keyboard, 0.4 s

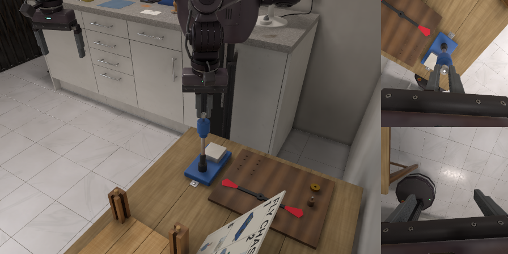R -386 354 856, 0 100 0, -98 0 18, 110. L 32 447 663, -1 100 -1, -100 -1 2, 15. Base. Camera 1480, 0 60 80, 100 1 0

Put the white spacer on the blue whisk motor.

R> f1 s1 L> a1 f4 s1 x15
